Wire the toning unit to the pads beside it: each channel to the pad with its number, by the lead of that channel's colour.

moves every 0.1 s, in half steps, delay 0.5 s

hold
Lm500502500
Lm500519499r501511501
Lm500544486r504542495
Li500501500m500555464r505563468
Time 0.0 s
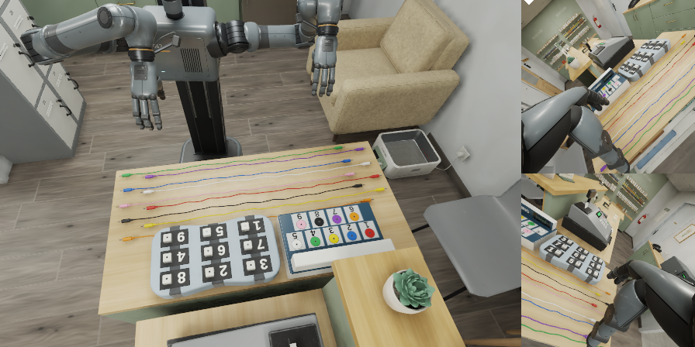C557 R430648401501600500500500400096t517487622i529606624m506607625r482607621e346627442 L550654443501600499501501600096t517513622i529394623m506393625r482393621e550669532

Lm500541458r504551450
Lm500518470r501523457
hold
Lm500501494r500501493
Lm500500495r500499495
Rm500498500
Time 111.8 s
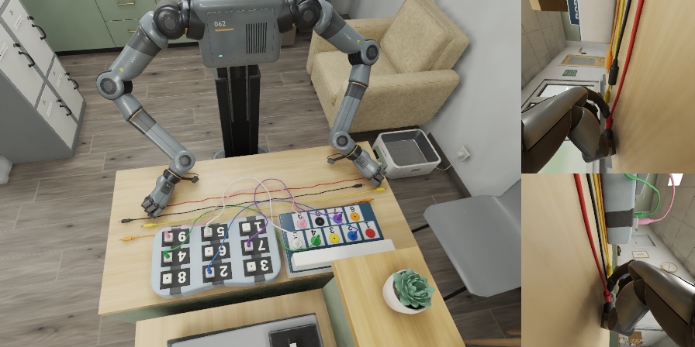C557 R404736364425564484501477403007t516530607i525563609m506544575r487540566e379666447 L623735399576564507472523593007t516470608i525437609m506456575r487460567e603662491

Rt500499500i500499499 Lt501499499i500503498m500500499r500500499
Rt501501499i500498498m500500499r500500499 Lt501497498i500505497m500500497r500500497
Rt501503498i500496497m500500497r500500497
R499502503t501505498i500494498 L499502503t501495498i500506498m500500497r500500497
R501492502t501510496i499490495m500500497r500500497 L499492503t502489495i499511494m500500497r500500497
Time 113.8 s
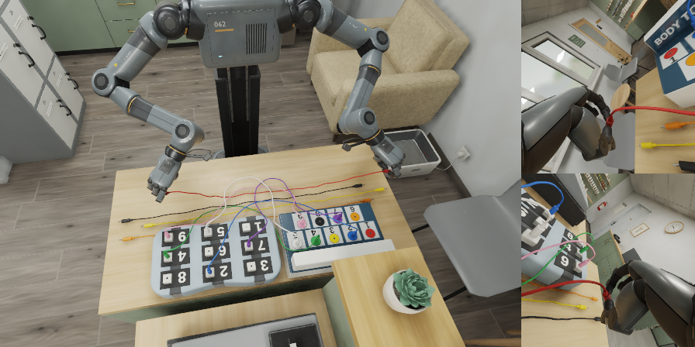C557 R428700359465592484467472410000t517534607i525557609m506544564r487541557e379664443 L617701382537593495438529573000t516466607i525443609m506455564r487458557e608652490

R596502478484520446500t505517491i499483488e565538501 L479502438469478544500t504483491i498517488
R594502479484520446500t504517491e564534503 L477502439469478544500
R582504483487518454500i499482488e555528505 L478502445473482539500
R565504486490514463500t505518491 L481500453477484531500
R544500491494508476500t505516493i499483489 L486500468484488520500t505485492i499516489
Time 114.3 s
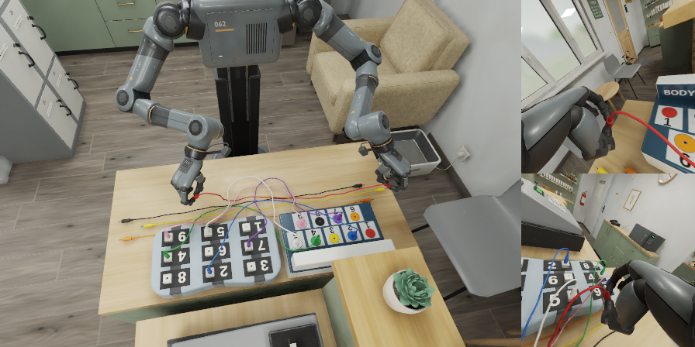C557 R456696352512596474438487423000t516534607i525557609m506545564r486543556e396676438 L610697364499595470415515551000t516466607i525443609m506455563r486457556e602662481

R526500495496504486500t504511495i499487492m500501499 L492500481490494511500t504489495i499512492m500500499
R512500500t503508497i499490494 L496500491496498505500t503493497i499509495r500500499
R501500502499500498500 Lt503493497
Rt503508497
L499500503500500500500m500500501r500500501
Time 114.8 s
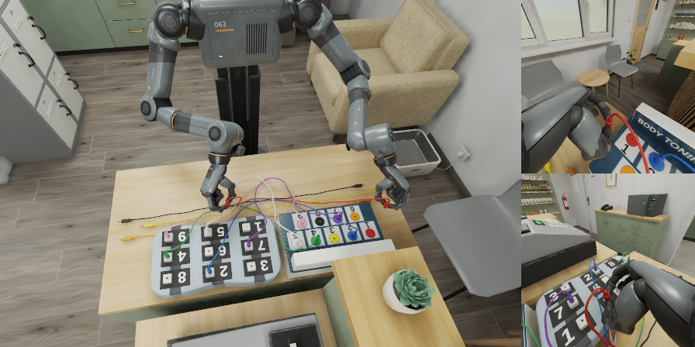C557 R480696346546578458424510436000t516535607i525557610m506545564r486543556e412684439 L603697347473578444406490533000t516465607i525443609m506455563r486457556e593670472

hold
R502500499 L500500500
R512502490 L492504488
R529506479 L483510473
R533516474 L481520467
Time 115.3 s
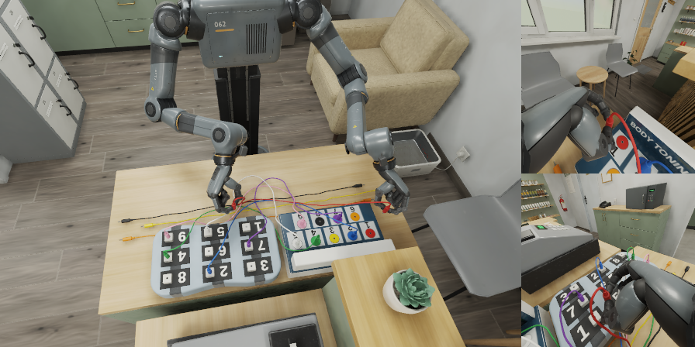C557 R484696345550574455423514437000t516534607i525557610m506546563r486543556e414685439 L602697344470574440406487530000t517466607i525443609m506455562r486457555e591672470

R530528476 L483530470
R519538485 L486538478
R505546497e499502503 L491542489
R499540503t502509496 L495534496
R498530501 L497526499
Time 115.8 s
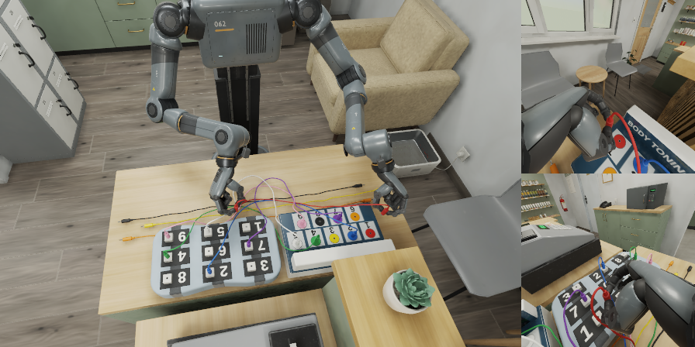C557 R487696343550574455423514437000t516534608i525557610m506546563r486543556e417685437 L600698342470574440406486531001t517466607i525443609m506455563r486457556e590672468

R500520500 L500518500
R500510500 L501510502
L501504502
R499500503
R498500501
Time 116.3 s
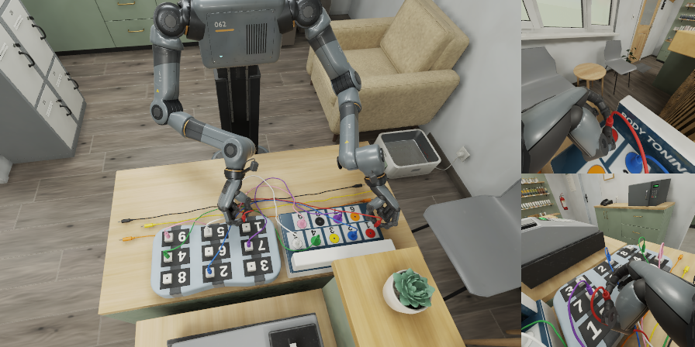C557 R491706340550574455423513437000t516534607i525557610m506546563r486543556e420685436 L598708336470574440406486530001t517466607i525443609m506455563r486457556e585674463

hold
hold
hold
R507508500 L496506491
R513514498 L491512482
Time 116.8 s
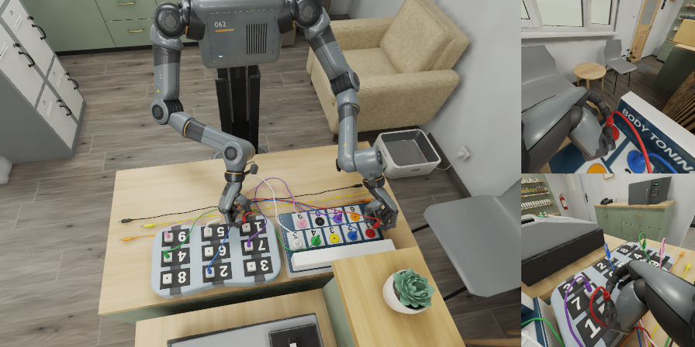C557 R491709340550574455423514437000t516534607i525557610m506546563r486543556e421685437 L598711336470574440406486530001t517466607i525443609m506455563r486457556e584675463

R512514497 L492510484
R507510496 L496508493
R503508498 L497508499
R500506500 L498508501
R498506501 L500506500
R500508500 L500508500
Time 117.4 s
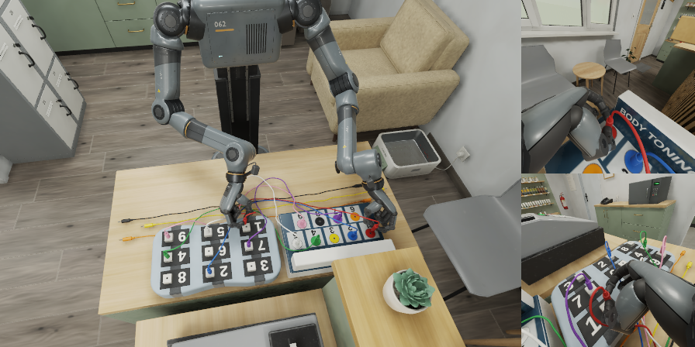C557 R493711340550574455423513437000t516534607i525557610m506546563r486543556e422685437 L597712334470574440406486530001t517466607i525443609m506455563r486457556e582675461

R500508500 L500510500e503498501
R500508500 L500510500500500500500t503491496i499510493e503498501
Rt503511495i499488493m500499501 Lt503489495i499512492
Rt503512494i499487492 Lt503487494i499514491
Rt504514493i499485490 Lt503485493i499515490
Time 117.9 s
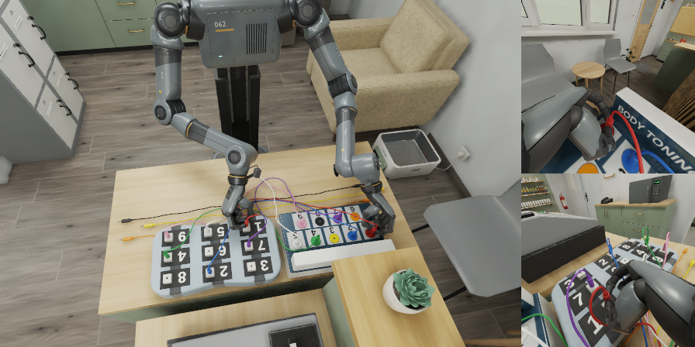C557 R493713339550574455423514437000t516534607i525557610m506546563r486543556e423685437 L596714333470574440406486530001t517466607i525443609m506455563r486457556e581675460

Rt504516492i499484489 Lt504484492i499517489
Rt504519490i498481487 Lt504482491i499518487
R500508500i498481486 L500508500505500497500
R499512498 L501512502510500493500
R499516498502500503500t505519490 L501514502513500491500
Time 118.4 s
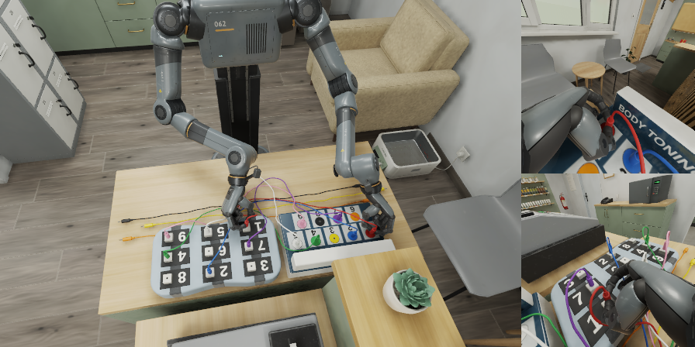C557 R494714339550574455423513437000t516534607i525557610m506545563r486543556e423685437 L596715334470574440406487530001t517466607i525443609m506455563r486457556e581675460

R499516498503500505500 L501514502516500492500t504482490
R500512500508500509500 L500510500515500493500
R500512500511500514500 L500510500513500494500
R499510498514502517500 L500510500518500491500
R497510499513502516500 L501510502523500487500
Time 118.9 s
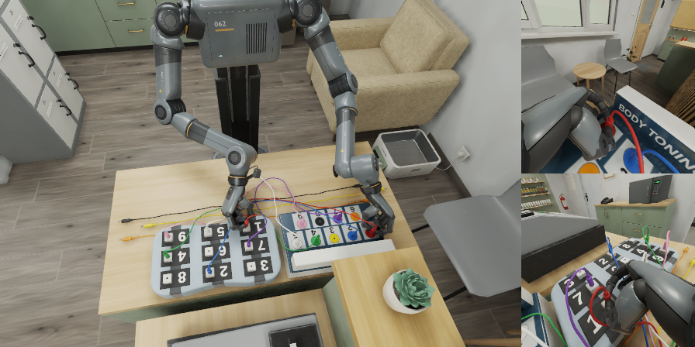C557 R493714339550574455423513437000t515535607i525557610m506545564r486543556e423685437 L596716334472577442405488530000t517466607i525443609m506455563r486457556e581674459

R497510499508500509500 L501510502516498492500
R497510499505500504500
L502510503503500498500
hold
Rt505522488i498479484 Lt505480489i499520485
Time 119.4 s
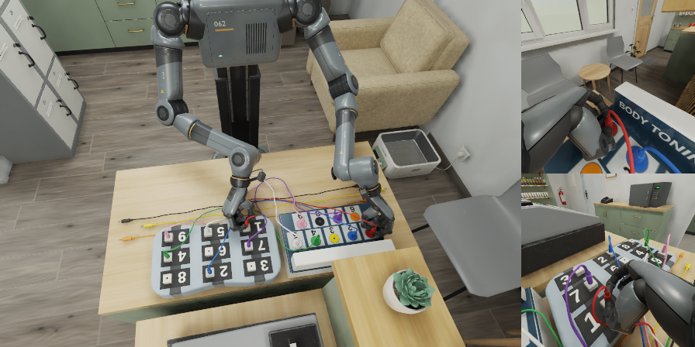C557 R494715339543581460422510438000t515535607i525557610m506545564r486543556e426684434 L597717334478585453405491529000t517466607i525443609m506455563r486457556e580672454

R497514499500500500500t506523487i498478483 L501514502498500504500t505478488i499521484
R497520499498500497500t506523486 L500520500494500506500t505478487
R496524501i498477482e491502504 L501522502
R497528499 L500526500
R499532498 L500530500
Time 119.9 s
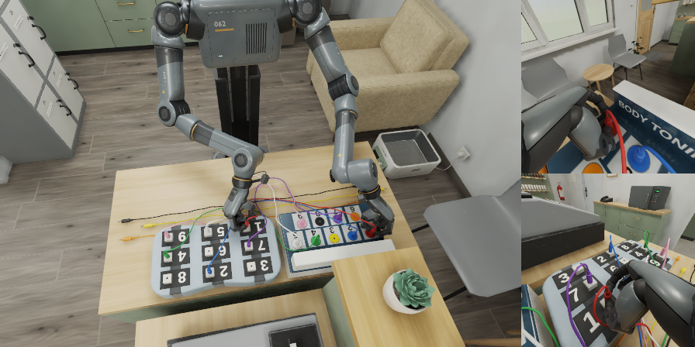C557 R494715339540584463422509438000t515535607i525557610m506545564r486543556e428683433 L597717334482589458404494528001t517466607i525443609m506455563r486457556e579670452

R499532498 L500532500
hold
L500526500
hold
hold
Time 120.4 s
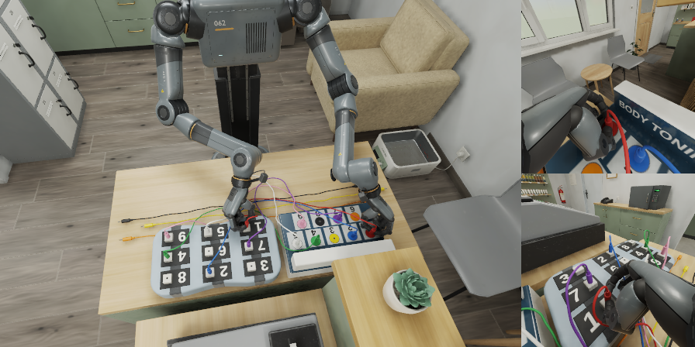C557 R494716339541582460422509438000t515535607i525557610m506545564r486543556e426683433 L597717334480587455404493529001t517466607i525443609m506455563r486457556e579671453

R500514500 L500518500503500501500
R500506500 L500512500
R500504500 L500510500
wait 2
L500508500t505479488
L500506500t505480489i499520485
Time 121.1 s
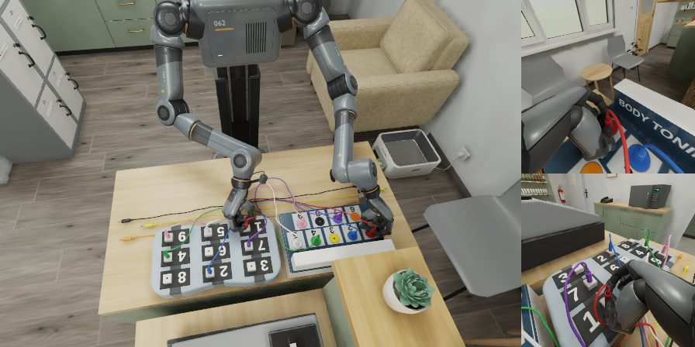C557 R493717339541582461422509438000t515535607i525557610m506545564r486543556e427683433 L597718334480587455404493529001t517466607i525443609m506455563r486457556e579671453

L500500500i498520486
L500496500t504481490
Lt504482490i499518487
L499496498t504486493i499515490
Lt504484491i499516488
Lt504482490i498518487
Lt503485493i499514490
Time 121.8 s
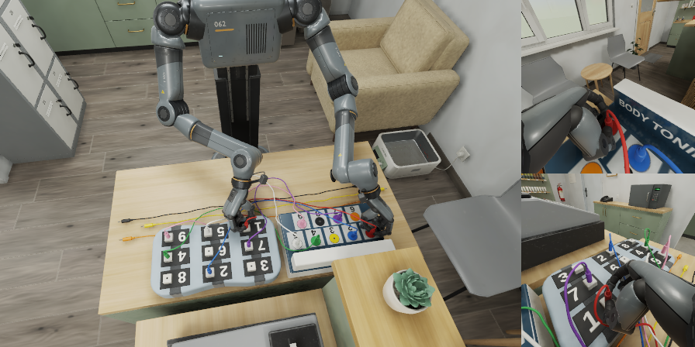C557 R493717339541583462422510438000t515535607i525557610m506545564r486543556e427684433 L597718334479587456404492529000t517466607i525443609m506455563r486457556e579671453

Rt505517491i499483488m500500502r500499502 L500502500t501495498i499505497
R500504500t503504498i500496496m500499507r500497506 L500508500t500501500i500499500
Rt503494501i501506499m500500508r500499506 Lt500502500
R500502500t503492501i501508499m500500506r500498507 L500506500t500502500i500498500
Rt502492501i501508500m500500505r500499505 L500502500t500503500i500497500
R500496500t500496500i500504500r500499504 L501496502t501506500i501493500m500501502r500501502
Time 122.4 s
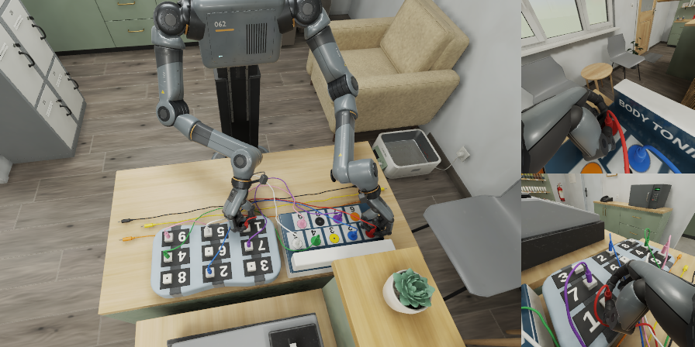C557 R493717339541583462422510438000t515535607i525557610m506545564r486543556e426684433 L597718334479587456404492528000t516466608i525443609m506455563r486457556e579671453

R491486508t499500500i500501500 L505484511m500501505r500501505e514496510
R481478515i500499500 L510474520t500502500m500500506r500501505e522496519
R474466519t500501500 L514466525i500499500m500500506r500501505e525496524
R472452523 L516462528t500499500m500500506r500501505
R466436525 L520450530m500501505r500501504
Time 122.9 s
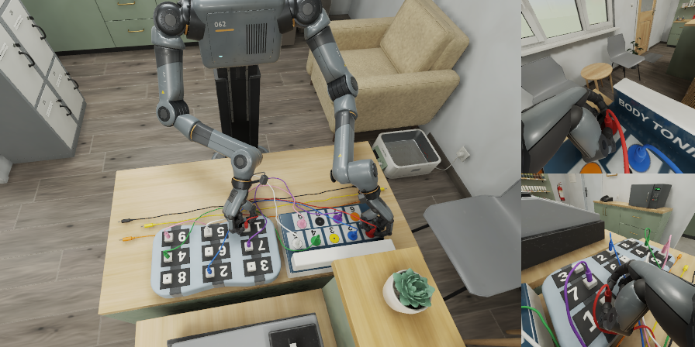C557 R494717339541583462422510438010t518528608i526565609m506544574r487540566e427684433 L597718334479587456405492529005t516469607i525440609m506455563r486457557e579672453

R457428526502498503500e463496502 L520440535502500499500r500501503
R437436524505494516500e450486497 L518440546508506490500
R412452519507488529500 L514448555516514477500
R392476510510480541500 L507466555523520469500
R382496505514476551500 L502486551525524465500
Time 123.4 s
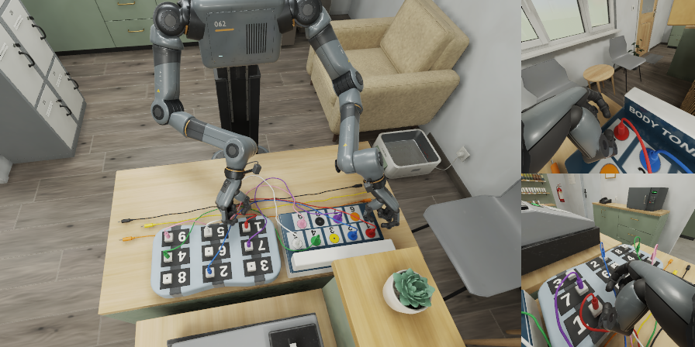C557 R487708344541583462422510438010t517528608i526565609m506544575r487540567e421684435 L600710340480587456404492529010t517472607i526435609m506456573r487459565e585671458

R382506503513476553500e418456503 L499500546525524462500e529476522
R382506503512476554500e418450506 L499506546527524461500
R383506504513476556500e422448512 L498506544527524461500
R386506505514476555500e428446518 L495506544525524462500
R388512504515476552500e434446524 L495510544526524464500
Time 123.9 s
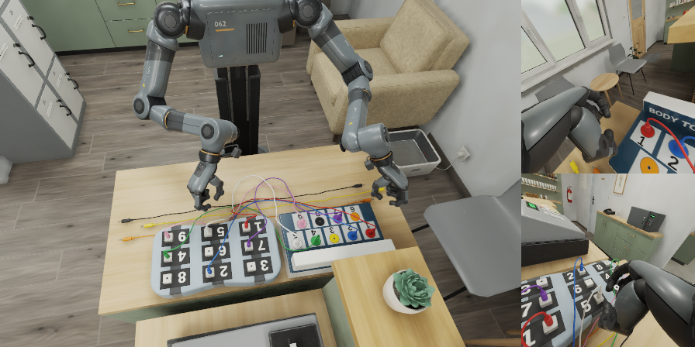C557 R464695349523593471430495429009t517528608i526565609m506544575r487540567e406680436 L604697354493595469408506539010t517472607i526435609m506456575r487460567e594667467

R387518502512476552500e439446528 L496516545528524463500
R392528503510476548500e446450530 L498522544527522461500
R400534503511478546500e458456527 L497528543525522462500
R405542504511482543500e468462523 L495536544525524462500
R412546505509482539500 L495542544526524464500
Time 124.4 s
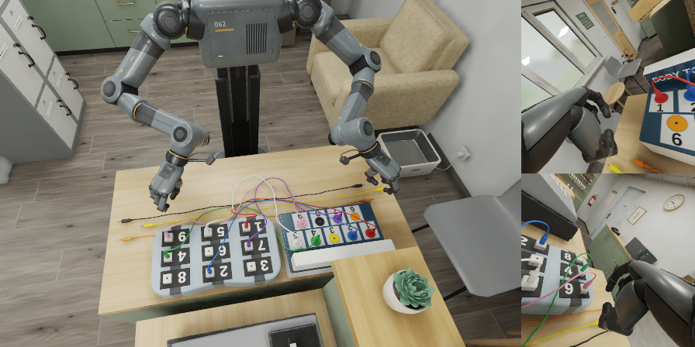C557 R430697350478596483457474413009t517528608i526565609m506544575r487540567e385667439 L604698367524597491426525562010t517472607i526435609m506456575r487460567e601661473

R418552503508482535500 L494550542525522465500
R429552501508484531500 L496550538521520470500
R449542502505490523500 L497540528516514477500
R471526502503494515500 L498526516510508486500
R484516501501496509500 L498516508505504492500
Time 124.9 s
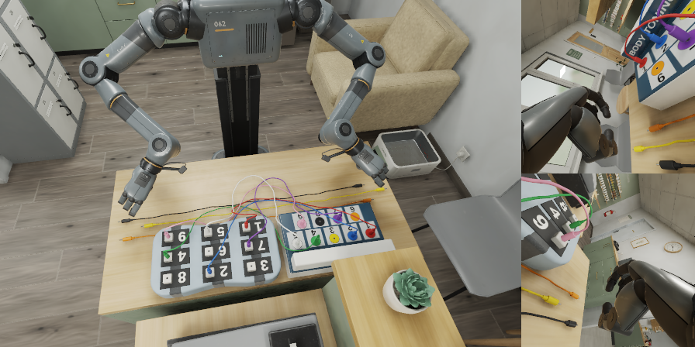C557 R401706351441579484489472405009t517528608i526565609m506544575r487540567e372654447 L604706380558581505453529583010t517472607i526435609m506456575r487460567e604657478

R491508501 L501510504502502496500
R496504501 L501504502
R497500499500500500500
R500500500
hold
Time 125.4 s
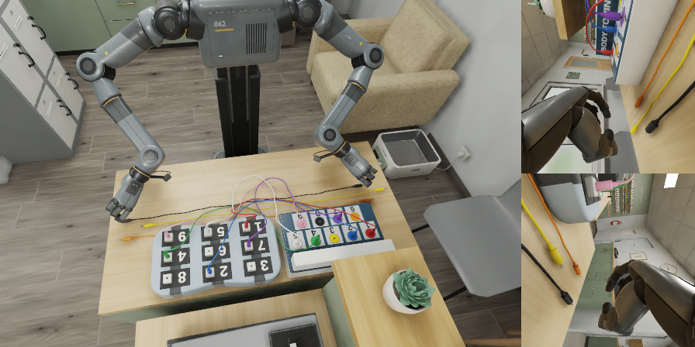C557 R385716351426565480506476403009t517528608i526565609m506544575r487540567e369652450 L604716388575565507471523593010t517472607i526435609m506456575r487460567e604659480

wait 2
R500520500 L499520503
R502540499500502500500 L499540503
R502548499501504502500 L497550502
R501548497501504502500e518526488 L498548501
R502546499500504500500 L499544503
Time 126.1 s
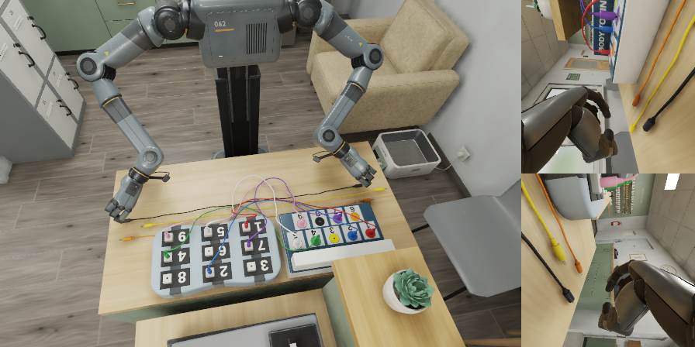C557 R384717351426564480506477403009t517528608i526565609m506544575r487540567e369652450 L604716388576564507472523593010t517472607i526435609m506456575r487460567e603659480

R500538500 L499538503e490510492
R498530501 L498530501
R500524500 L500524500
R500520500 L500520500
R500516500 L500516500
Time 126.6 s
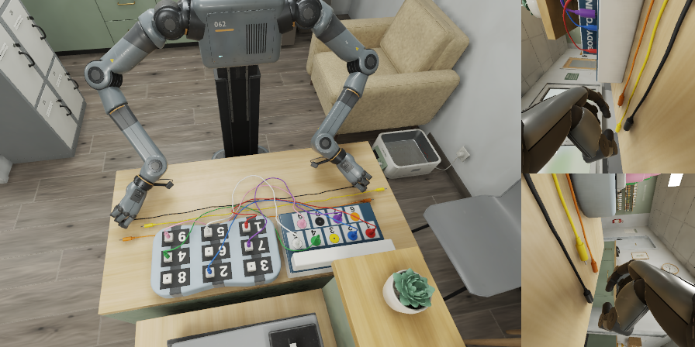C557 R384728351425564482504477403009t517528608i526565609m506544575r487540567e373658449 L604727388576564507472523593010t517472607i526435609m506456575r487460567e600664480

R500510500 L500510500
hold
L500504500
Lt501501501
Rt502501500i500497500 Lt501499501i499503500
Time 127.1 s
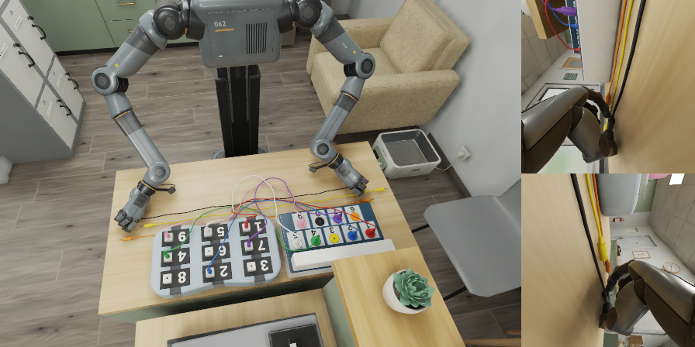C557 R385736351425564483503477403009t517528607i526565609m506544575r487540567e376663447 L604735389576564507472523593010t517472607i526435609m506456575r487460567e598667478

Rt501503500i499495500 Lt501496501i499505500
R497502499 Lt501496500i499506499
Ri500495500 Li500506500
Rt501502500i500495500 L501504502i500506500
Lt500498500
Rt500503500i499495500 Lt500498500i499506499
Rt500499500i500499500 Lt501501499i500502498
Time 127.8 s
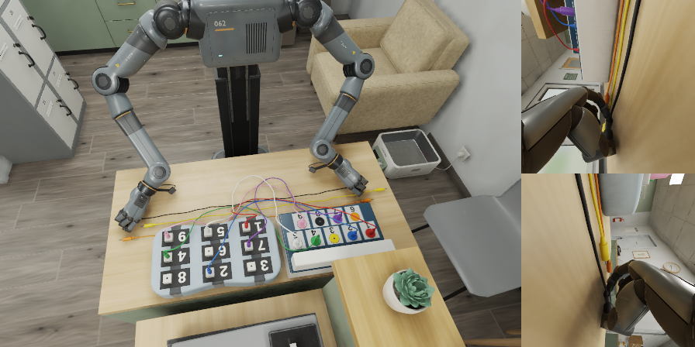C557 R385736351425564483503477403007t516530607i525563609m506544575r487540567e377663447 L604735389576564507472523593007t516470608i525437609m506456575r487460567e598667478

Rt500501499i500498498m500500499r500501499 Lt501498498i500504497m500500498r500500498
Rt501503498i500496497m500500497r500500497 Lt501497498m500500497r500500497
Ri500496498 Lt501496499i500504499m500500497
R501500502t501506498i500494498m500500497r500500497 L498502501t501495498i500506498m500500497r500500497
R501492502t501511496i499489495m500500497r500500497 L498492501t501489496i499511495m500500497r500500497
